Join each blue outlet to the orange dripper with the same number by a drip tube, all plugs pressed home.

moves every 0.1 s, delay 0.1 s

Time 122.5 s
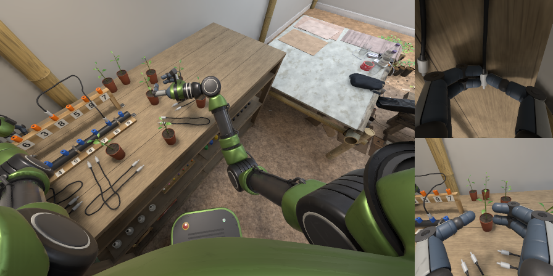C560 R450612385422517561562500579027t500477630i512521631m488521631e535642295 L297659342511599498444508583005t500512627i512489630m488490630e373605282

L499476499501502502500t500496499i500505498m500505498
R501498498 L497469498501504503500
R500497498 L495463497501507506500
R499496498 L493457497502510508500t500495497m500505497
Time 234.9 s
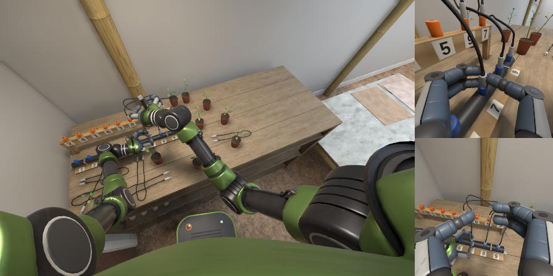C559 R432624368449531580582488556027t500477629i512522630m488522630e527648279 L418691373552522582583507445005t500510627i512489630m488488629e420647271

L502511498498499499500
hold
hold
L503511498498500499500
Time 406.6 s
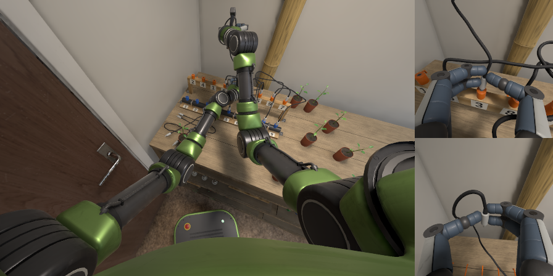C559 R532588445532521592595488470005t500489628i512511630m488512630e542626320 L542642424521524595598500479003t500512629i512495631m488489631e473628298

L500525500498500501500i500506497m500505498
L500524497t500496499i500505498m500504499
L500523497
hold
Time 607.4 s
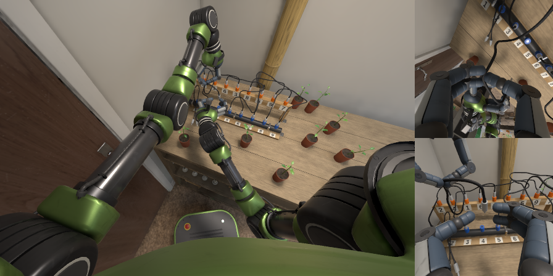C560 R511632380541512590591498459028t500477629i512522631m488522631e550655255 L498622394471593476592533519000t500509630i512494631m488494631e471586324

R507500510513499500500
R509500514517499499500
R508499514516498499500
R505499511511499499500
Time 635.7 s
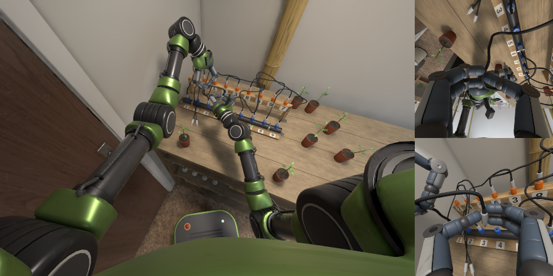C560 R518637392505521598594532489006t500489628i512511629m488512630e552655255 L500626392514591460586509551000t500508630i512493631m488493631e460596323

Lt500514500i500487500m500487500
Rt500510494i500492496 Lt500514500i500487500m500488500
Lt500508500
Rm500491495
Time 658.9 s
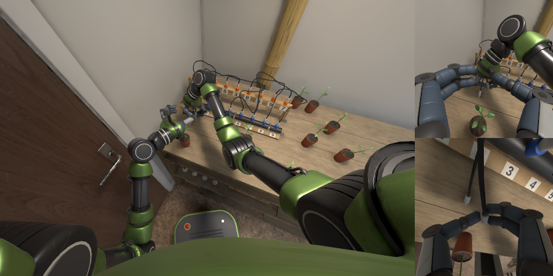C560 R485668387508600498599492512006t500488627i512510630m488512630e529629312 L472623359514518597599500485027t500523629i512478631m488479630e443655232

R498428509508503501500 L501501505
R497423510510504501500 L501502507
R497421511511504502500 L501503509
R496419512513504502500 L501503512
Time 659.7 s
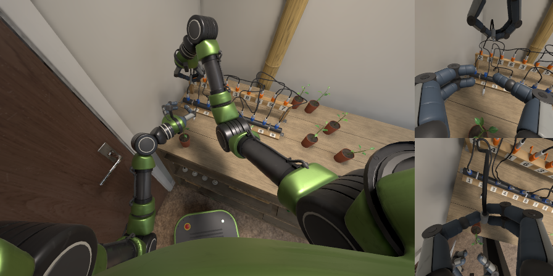C560 R482614396506597523600493501006t500488627i512510630m488512630e522614323 L473625366514518597599500485027t500523629i512478631m488479630e443655238

R493414516518505500500 L502505521
R494414517519505500500 L502505522
R494415516519504499500 L502505523
R495418513518504498500 L502505522
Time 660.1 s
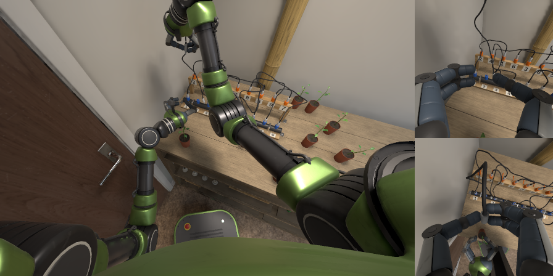C560 R480583403508590543600494494006t500488627i512510630m488512630e516599329 L473627374514518597599500485027t500523629i512478631m488479630e444655244

R496422511517504498500 L501504521
R497429508516504498500 L501504518
R498435506515504498500 L501503516
R499443505513504498500 L502503514
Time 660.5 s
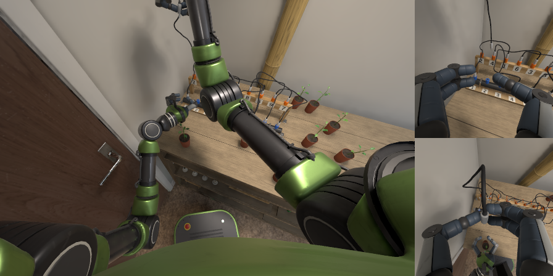C560 R478555408513579560599494487006t500488627i512510630m488512630e510583332 L474629382514518597599500485027t500523629i512478631m488479630e444654251

R499450504512503499500 L502502512
R500456504512503499500t500505498 L501503511
R500461503511503500500 L501502509
R500473501508502500500 L501501506
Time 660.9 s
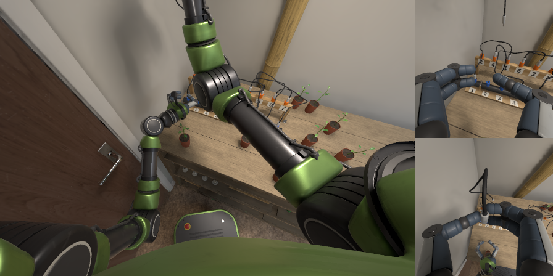C560 R477537411517569570598494482006t500488627i512510630m488512630e506573333 L474630387514518597599500485027t500523629i512478631m488479630e444653255

hold
hold
hold
hold
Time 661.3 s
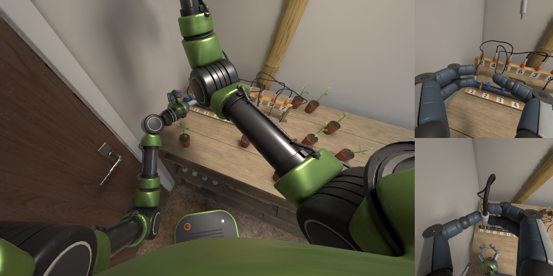C560 R477530412518564575598495480005t500488627i512510630m488512630e505570332 L474630389514518597599500485027t500523629i512478631m488479630e444653257

hold
hold
R503500498
hold
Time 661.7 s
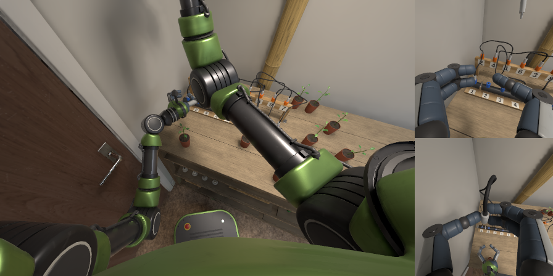C560 R477530412518564575598495480005t500489627i512510630m488512630e505570332 L474630389514518597599500485027t500523629i512478631m488479630e444653257

hold
hold
hold
hold
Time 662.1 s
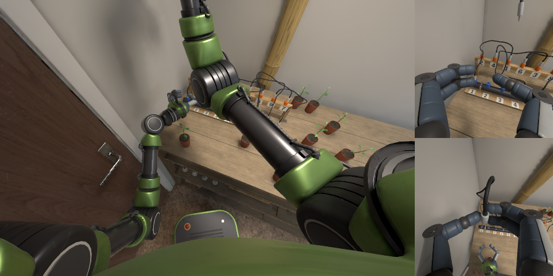C560 R478530411518564575598495480005t500489627i512510630m488512630e505570332 L474630389514518597599500485027t500523629i512478631m488479630e444653257

hold
Rt500505497i500497499m500495499
hold
hold
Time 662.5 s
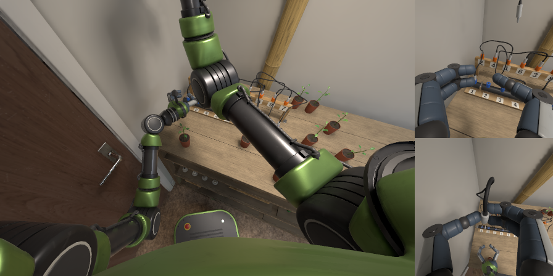C560 R478530411518564575598495480005t500489627i512510630m488512630e505570332 L474630389514518597599500485027t500523629i512478631m488479630e444653257

hold
hold
hold
Ri500496498m500494497
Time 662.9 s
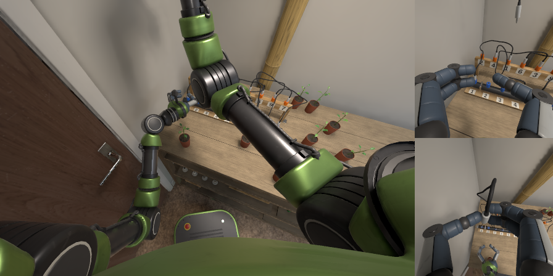C560 R478530411518564575598495480005t500489627i512510631m488512631e505570332 L474630388514518597599500485027t500523629i512478631m488479630e444653257

hold
L501498499
Rt500504498 L505493503500500499500
Rt500503499i500498499m500495498 L511485509499501498500
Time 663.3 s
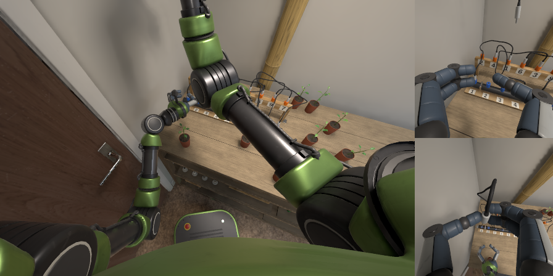C560 R478530411518564575598495480005t500489627i512510631m488512631e505570332 L474630389514518597599500485027t500523629i512478631m488479630e444653257

L518474513497502496500
L523465515495504495500
L526460516494504494500
L527460517494504494500
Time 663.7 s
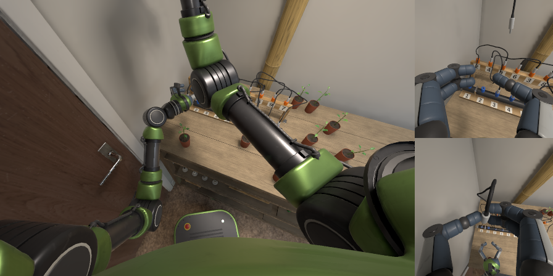C560 R478530411518564575598495480005t500489627i512510631m488512631e505570332 L479623393517520596599496483027t500523629i512478631m488479630e446651265

L526463522495503495500
L526467528495502496500
L523473531496501497500
L521478530497500497500
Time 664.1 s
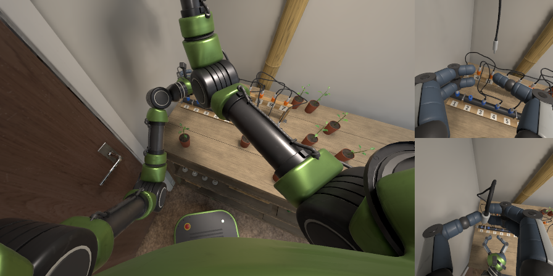C560 R478530411518564575598495480005t500489627i512510631m488512631e505570332 L489610400522525594597488480027t500523629i512478631m488479630e449645280

L517483525498499497500
L513487519
L508491511
hold
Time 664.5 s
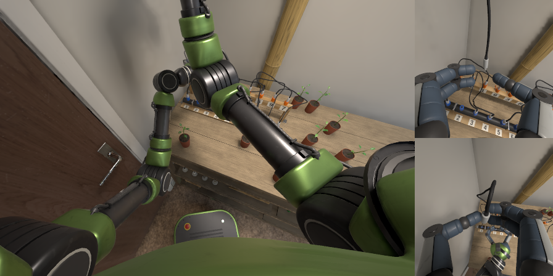C560 R478530411518564575598495480005t500489627i512510631m488512631e505570332 L495604410523528593597484481027t500523629i512478631m488479630e453638290

hold
hold
L502503509502500498500
L505507519503500496500
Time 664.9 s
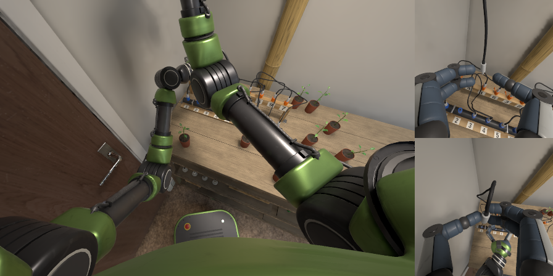C560 R478530411518564575598495480005t500489627i512510631m488512631e505570332 L496603412523528593597484481027t500523629i512478631m488479630e453637292

L507509526504499495500
L507509525505499495500
L506507520
L504504515502500498500
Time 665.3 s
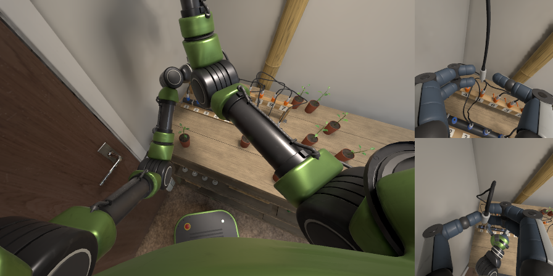C560 R478530411518564575598495480005t500489627i512510631m488512631e505570332 L498606420523523595596480481027t500523629i512478631m488479630e454635294

L503501508
hold
hold
hold
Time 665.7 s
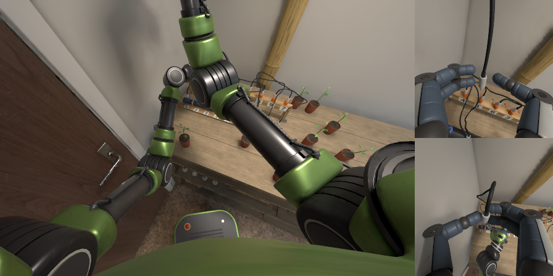C560 R478530411518564575598495480005t500489627i512510631m488512631e505570332 L499607424524521595596478481027t500523629i512478631m488479630e454634296

hold
hold
hold
L499500497501500501500
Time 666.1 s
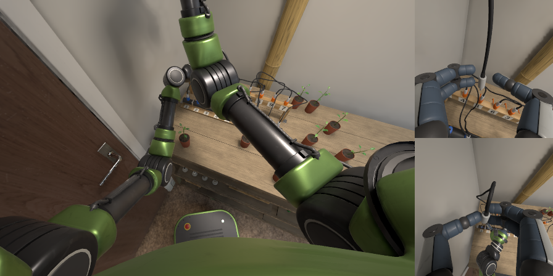C560 R478530411518564575598495480005t500489627i512510631m488512631e505570332 L499607424524521595596478481027t500523629i512478631m488479630e454634296

L497501495501500502500
L497501496501500502500
Rt500502500m500495497
hold
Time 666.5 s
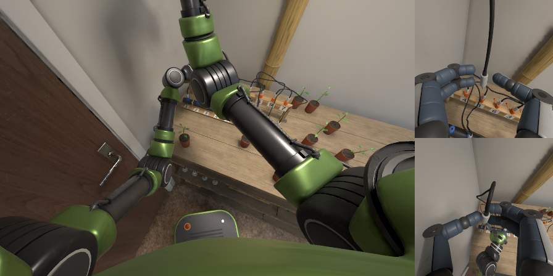C560 R478530411518564575598495480005t500489627i512510631m488512631e505570332 L498607423523520595596480481027t500523629i512478631m488479630e454634295

hold
hold
hold
hold
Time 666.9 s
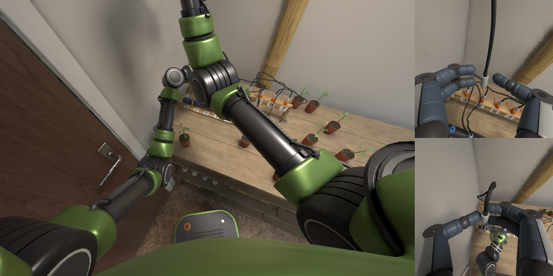C560 R478530411518564575598495480006t500488628i512510631m488512631e505570332 L498607423523520595596480481027t500523629i512478631m488479630e454634295

L500499497501500501500t500498500i500503500m500502500
Rt500504498 L500499496502500501500t500495500i500505500m500505500
L500499497502500501500i500505500
L501499498t500495500i500505500m500505500
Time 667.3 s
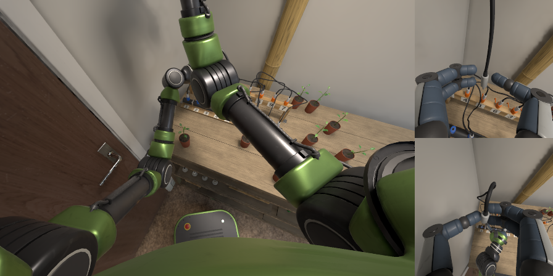C560 R478530411518564575598495480005t500488628i512510631m488512631e505570332 L498607423523519595596481480021t500520629i512482631m488482630e454635295

Lt500495500i500505500m500505500
Lt500495500i500505500m500505500
Lt500495500i500505500m500505500
Lt500499499i500501499m500501499
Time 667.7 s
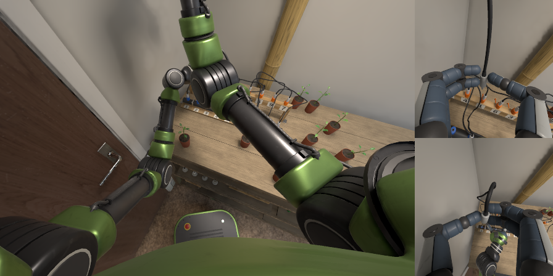C560 R478530411518564575598495480005t500488628i512510631m488512631e505570332 L498607423523519595596482480009t500514629i512487631m488487630e454635295

Lt500496498i500503498m500503499
Lt500494497i500505498m500505498
Lt500493497i500505498m500505498
hold
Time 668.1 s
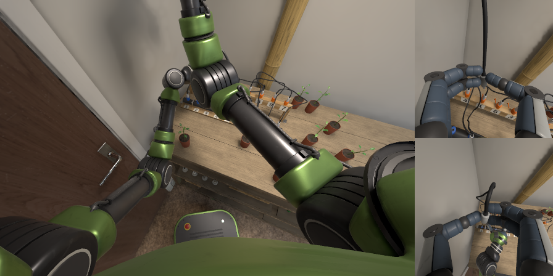C560 R478530411518564575598495480005t500488628i512510631m488512631e505570332 L498607423523519595596482480004t500510628i512490630m488489630e454635295

Li500505498m500505497
hold
Lt500500499i500501499m500502498
Lt500507501i500494500m500495500
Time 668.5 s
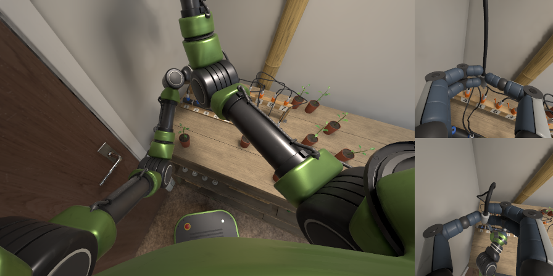C560 R478530411518564575598495480005t500488628i512510631m488512631e505570332 L498607423523519595596482480003t500510628i512490630m488489631e454635295

Lt500513502i500488501m500489501
Lt500512502
hold
Li500497500
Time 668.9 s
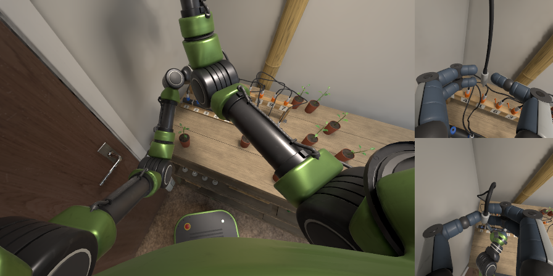C560 R478530411518564575598495480005t500488628i512510631m488512631e505570332 L498607423523519595596482480023t500521629i512481631m488480631e454635295

hold
hold
hold
hold
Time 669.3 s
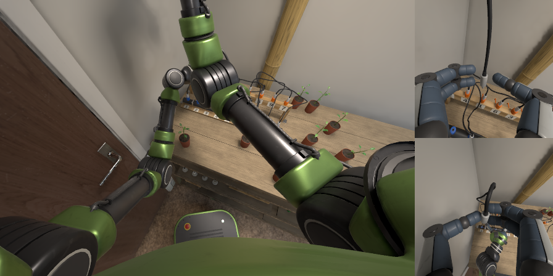C560 R478530411518564575598495480005t500488628i512510631m488512631e505570332 L498607423523519595596482480027t500523630i512479631m488479631e454635295

hold
hold
hold
L501503501500500499500
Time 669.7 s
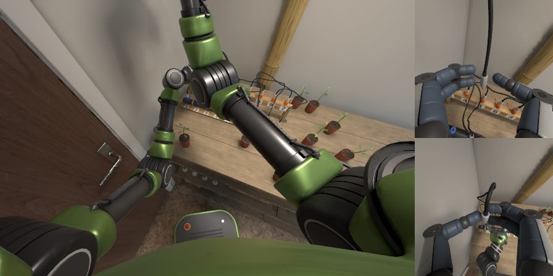C560 R478530411518564575598495480005t500488628i512510631m488512631e505570332 L498607423523519595596482480027t500523630i512479631m488479631e454635295

L502506503500499498500
L502506503
hold
hold
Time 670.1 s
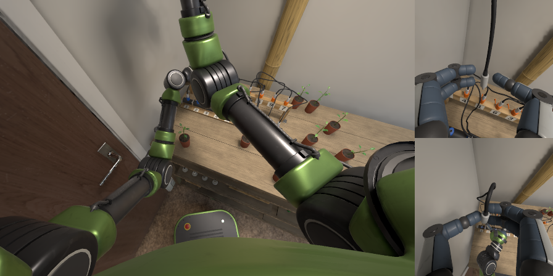C560 R478530411518564575598495480005t500488628i512510631m488512631e505570332 L498609424523518596596480481027t500523630i512479631m488479631e454635295

hold
L501500498t500496500i500505500m500505500
L501501499499501501500t500495500
L501501499t500495500i500505500m500505500
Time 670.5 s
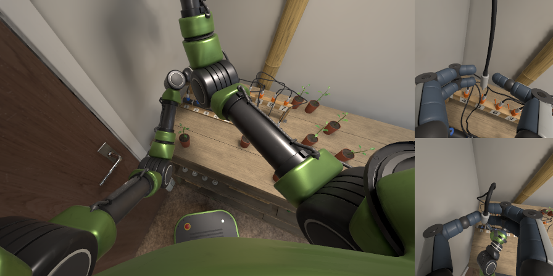C560 R478530411518564575598495480005t500488628i512510631m488512631e505570332 L499609424523518596596480481023t500521630i512481631m488481631e454635295

Lt500495500i500505500m500505500
Lt500495500i500505500m500505500
Lt500495500i500505500m500505500
Lt500499499i500501499m500501499
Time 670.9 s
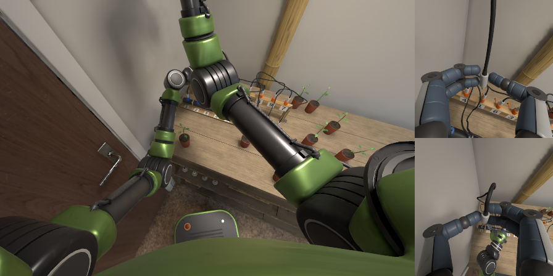C560 R478530411518564575598495480005t500488628i512510631m488512631e505570332 L499610424523520595596481480011t500515630i512487631m488487631e454635295

Lt500497498i500502498m500503498
Lt500495496i500504497m500504497
Lt500494497m500505498
hold
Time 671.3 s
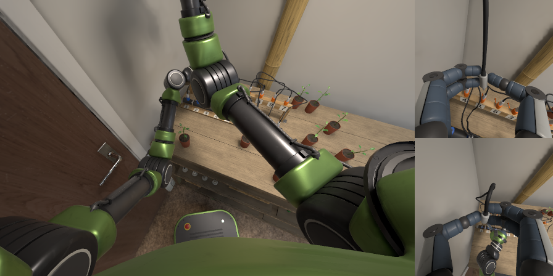C560 R478530411518564575598495480005t500488628i512510631m488512631e505570332 L499610424523519595596481480007t500512628i512489629m488488630e454635295

Li500504499
Lm500505498
Lt500497499i500503499m500503499
Lt500499500i500501500m500501500
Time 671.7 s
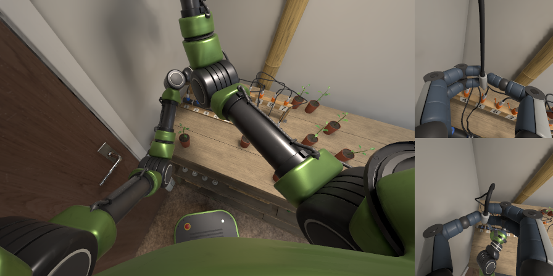C560 R478530411518564575598495480005t500488628i512510631m488512631e505570332 L499610424523519595596481480006t500512628i512489630m488489630e454635295

Lt500501500i500499500m500499500
Rt500504497m500496498 Lt500502500i500497500m500498500
Lt500503499i500496499m500496499
Lt500505500i500495500m500495500
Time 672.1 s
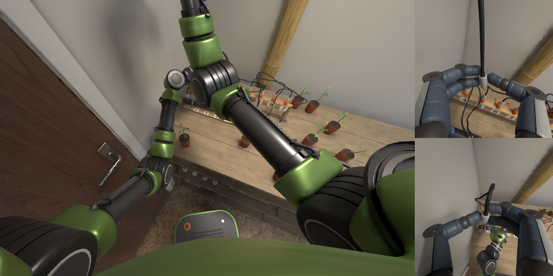C560 R478530411518564575598495480005t500489627i512510631m488512631e505570332 L499610424523519595596481480010t500514628i512487630m488487631e454635295

Lt500508500i500493500m500492500
Lt500507501i500494501
hold
Lt500502501
